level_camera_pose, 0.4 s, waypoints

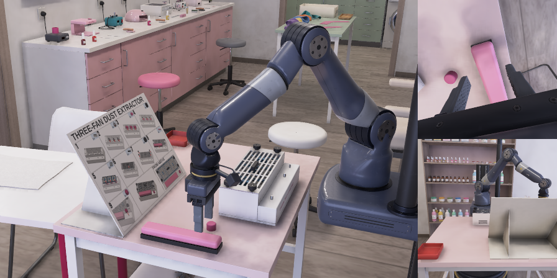R -3 641 1125, 0 100 1, -33 1 -94, 60. Base. Camera 718, 1 35 94, 100 -2 0
R499660531500600501467501406060 B500500500

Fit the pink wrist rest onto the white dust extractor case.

R485666536500600500466500406060
